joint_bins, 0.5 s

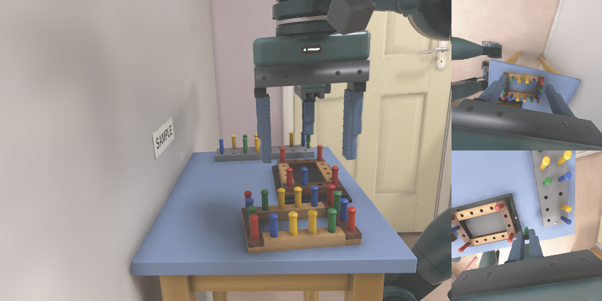R joints 105 55 -117 130 -94 73 -106, 337 -204 825, 0 0 -100, 0 -100 0, 11. L joints 103 46 -102 117 -83 84 -21, 399 168 891, 0 1 -100, 100 0 0, 80. Torso joints 306. Base. Camera 456 524 1001, 9 -95 -29, -99 -7 -7

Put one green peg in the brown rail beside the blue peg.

118 38 146 96 142 121 184 0 128 128 128 128 128 128 128 186 128 128 128 128
